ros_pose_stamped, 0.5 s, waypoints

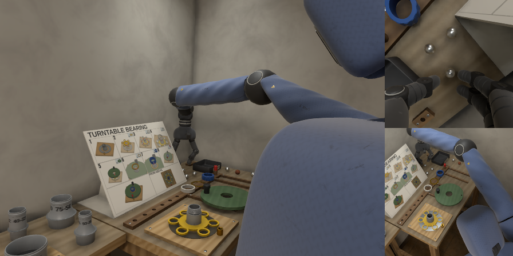R 1033 -21 64, 0 0 -100, 13 99 0, 31, tips 0 -28 177, 15 26 178, -15 26 178. Base. Camera -158 345 417, 94 -32 -15, -32 -95 4
pose: {position: {x: 1.0332, y: -0.0206, z: 0.0639}, orientation: {x: -0.064, y: -0.998, z: 0.000, w: 0.001}}
gripper: {position: 0.0307}
thumb: {thumb_x: 0.0000, thumb_y: -0.0276, thumb_z: 0.1768}
index: {index_x: 0.0152, index_y: 0.0256, index_z: 0.1780}
middle: {middle_x: -0.0152, middle_y: 0.0256, middle_z: 0.1780}
base: {forward: 0.0000, left: 0.0000, turn_left: 0.000}

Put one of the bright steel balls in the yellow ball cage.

pose: {position: {x: 1.0296, y: -0.0200, z: 0.0273}, orientation: {x: -0.064, y: -0.998, z: 0.000, w: 0.002}}
gripper: {position: 0.0310}
thumb: {thumb_x: 0.0000, thumb_y: -0.0279, thumb_z: 0.1766}
index: {index_x: 0.0152, index_y: 0.0260, index_z: 0.1781}
middle: {middle_x: -0.0152, middle_y: 0.0267, middle_z: 0.1782}
